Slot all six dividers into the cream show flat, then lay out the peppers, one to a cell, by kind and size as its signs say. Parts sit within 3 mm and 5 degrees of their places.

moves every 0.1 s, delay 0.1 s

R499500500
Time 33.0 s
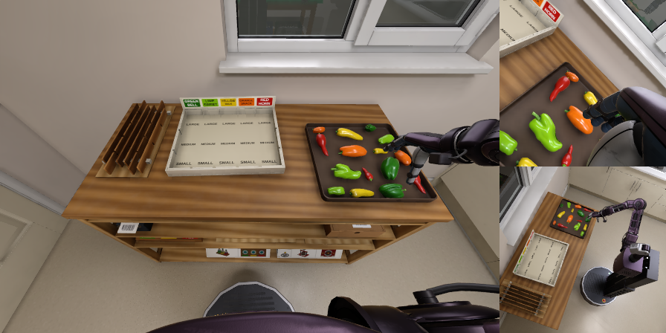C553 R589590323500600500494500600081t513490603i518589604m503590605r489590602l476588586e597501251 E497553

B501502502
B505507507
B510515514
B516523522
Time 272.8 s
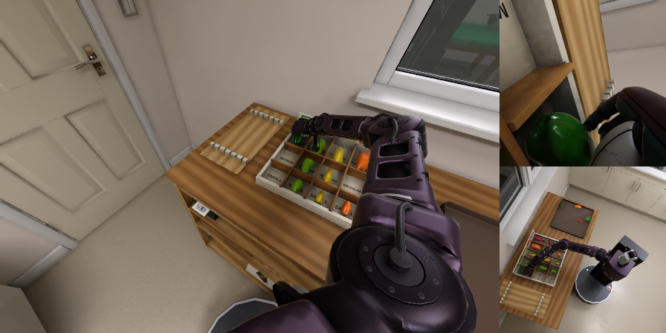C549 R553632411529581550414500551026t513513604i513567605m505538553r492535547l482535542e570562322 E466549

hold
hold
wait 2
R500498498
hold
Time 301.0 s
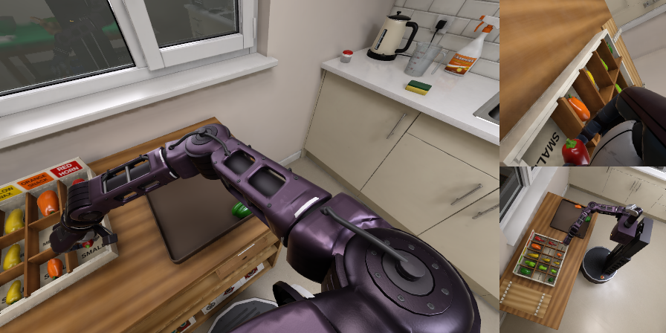C549 R393623294482595526419500442010t513522604i513552605m506538552r492536548l482535543e480564316 E466549

hold
R500500500
hold
hold
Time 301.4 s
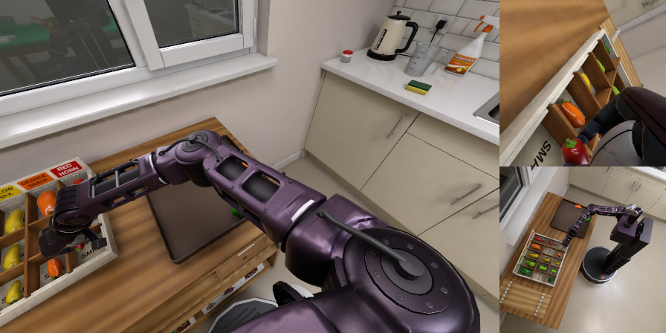C549 R389623293481595526419500442010t513522604i513552605m506538552r492536548l482535543e477565314 E466549

R500504499501498500500e502507499
R500509500501497500500e501513497
R499516500500496500500e502519495
R499521499500496500500e500524492
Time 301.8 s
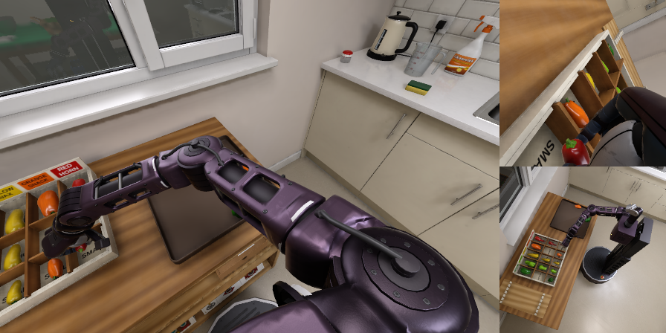C549 R389626293480595526420500440010t513522604i513552605m506538552r492536548l482535543e478568313 E466549

R500524499500497500500e502526491
R500522499e501520492
R501520499
R500515499
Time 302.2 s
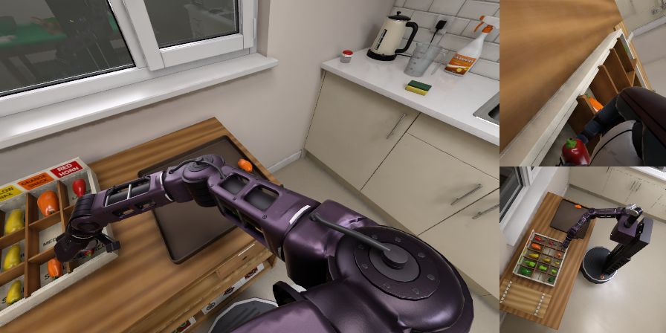C549 R389635293480595525422500437010t513522604i513552605m506538552r492536548l482535543e478577310 E466549

R500508500
hold
hold
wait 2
R500499499t501509498i502491497r500501499
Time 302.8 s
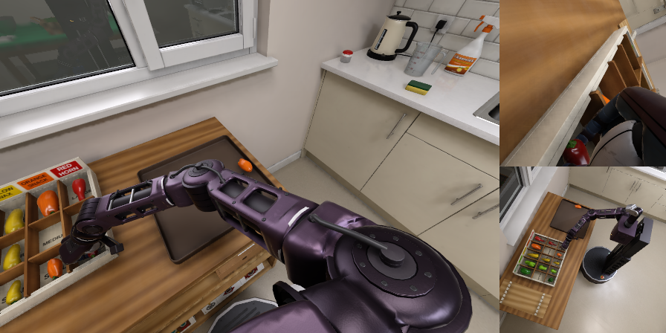C549 R389638293480595525422500437010t513522604i513552605m506538552r492536548l482535543e478579309 E466549

R500498499t500503499i500497499r500500499
Rt500499500i500501500r500499500
R501498499t500497500i499503500r500500501
R501497499t500495500i500505500
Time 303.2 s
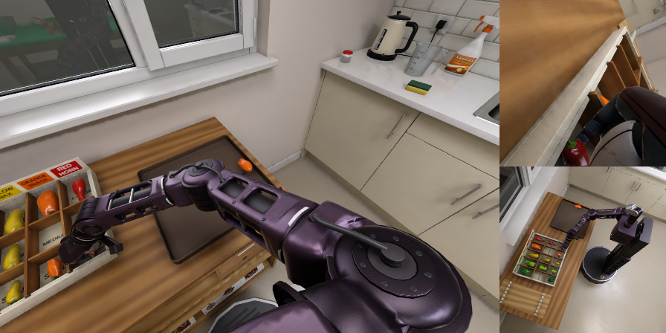C549 R389638293480595525422500437013t513520604i513554606m506538552r492535547l482535543e478579309 E466549

R500494499t500494500i500509500m500499504r500498502l501498502
R500488499t500497500i500507500m500499505r500497503l500499504
R500480499t500501500i500504500m499500506r500499505l500499503
R501469500t500502500m499500505r500500504l500500505
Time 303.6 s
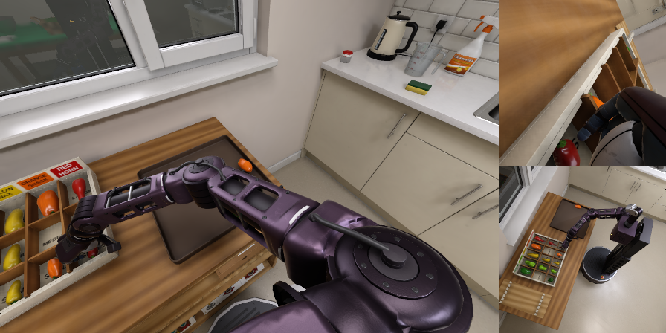C549 R389634293480595525422500437021t512515604i513562605m506537556r492533550l482533545e478578309 E466549

R504463503m500500505
R517467512m500500502r500500502
R531477523500499500500i500499500m500500502r500500502
R543488533l500500501e542490532
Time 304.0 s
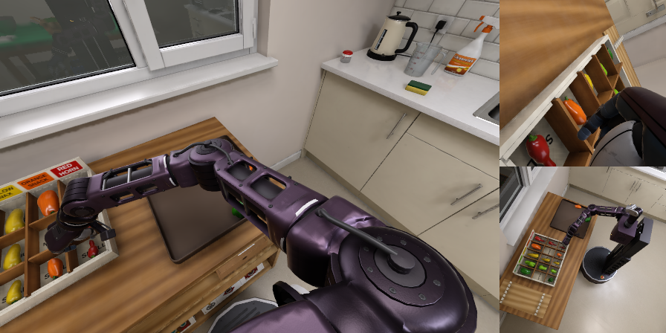C549 R394621297480594526422500437020t513517604i513562605m505537561r492534554l482533549e482571316 E466549

R549495537e547494530
R552499539500498499500e553496527
R552501538e554498522
R551501539e553498517
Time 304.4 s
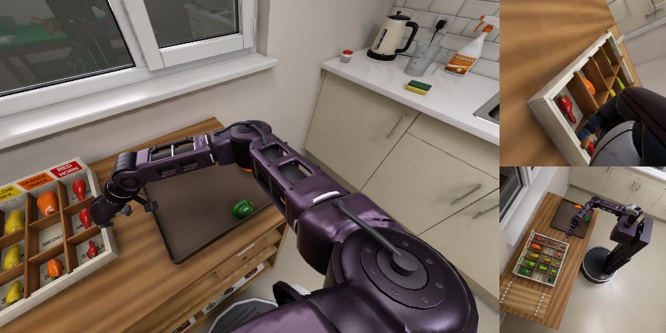C549 R413619312479595525424500435019t513517604i513562605m505537562r492534555l482533550e500569327 E466549

R551501538500499500500e553500512
R551501538500498500500e553500508
R551501538e549498505
R550501539500499499500
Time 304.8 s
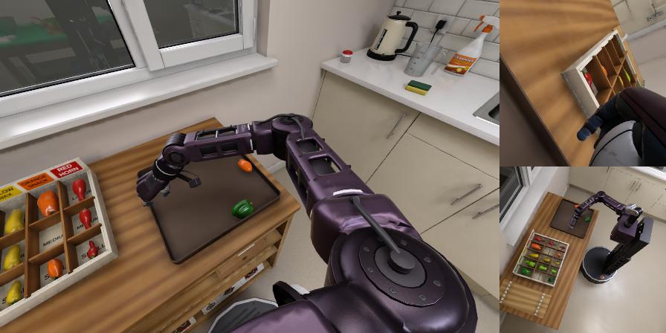C549 R434620328478594525425500434019t513517604i513562606m505537562r492534555l482533550e522568333 E466549

R551500539500499499500
R550501537
R551501538500498500500
R551500538e533497494
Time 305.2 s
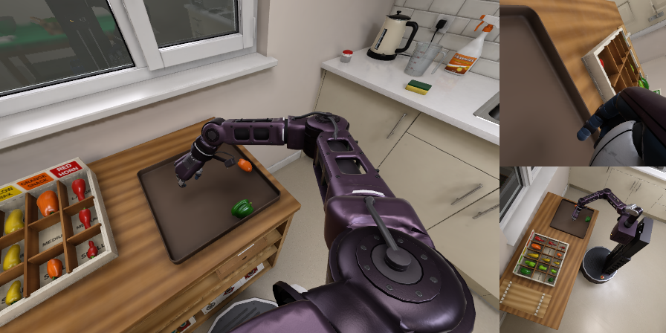C549 R454620344478595524426500433019t513517604i513562605m505537562r492534555l482533550e540568332 E466549

R551500539e528495494
R550500538500499499500
R550501538500498499500
R548501536
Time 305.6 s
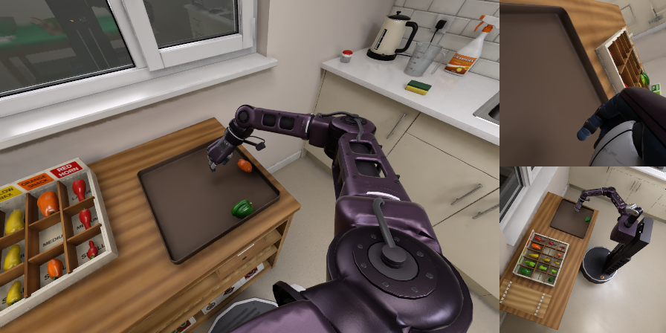C549 R475621360478595523427499431019t513517604i513562605m505537562r492534555l482533550e552567330 E466549

R545500534
R535500526501499500500
R523500517
R510499507
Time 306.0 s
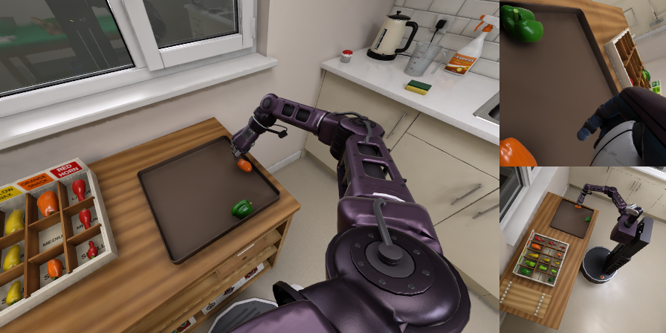C549 R492621372476594523429499430019t513517604i513562605m505537562r492534555l482533550e555567328 E466549

hold
hold
R499500499500500499500
hold
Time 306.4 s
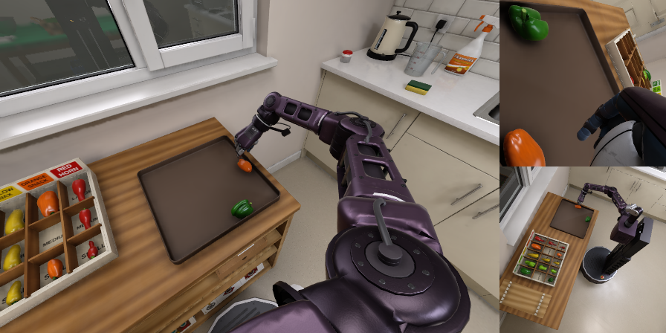C549 R494621374477594523429500430019t513517604i513562605m505537562r492534555l482533550e555567329 E466549

hold
R498506497500502500500t500489500i500511500
R496514495500505500500
R494523493500507500500e504505497
